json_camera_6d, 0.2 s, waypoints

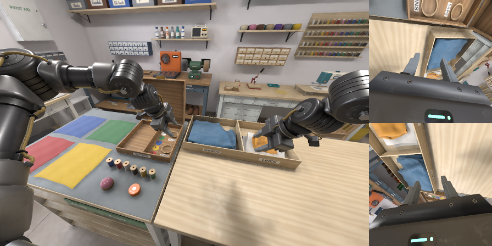R 294 78 493, -18 46 87, -21 85 -49, 52. L -55 26 568, 37 53 76, 21 -85 49, 52. Base. Camera 1434, 0 -82 -57
{"right": {"position": [0.294, 0.078, 0.493], "rotation": [0.960, 0.274, 0.058, -0.212, 0.846, -0.488], "gripper": 0.052}, "left": {"position": [-0.055, 0.026, 0.568], "rotation": [-0.905, 0.016, 0.426, 0.215, -0.846, 0.488], "gripper": 0.052}, "base": [0.000, 0.000, 0.000]}

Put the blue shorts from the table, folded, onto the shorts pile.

{"right": {"position": [0.304, 0.084, 0.454], "rotation": [0.962, 0.269, 0.044, -0.208, 0.830, -0.517], "gripper": 0.056}, "left": {"position": [-0.080, 0.028, 0.534], "rotation": [-0.910, 0.018, 0.413, 0.218, -0.827, 0.517], "gripper": 0.056}, "base": [0.000, 0.000, 0.000]}
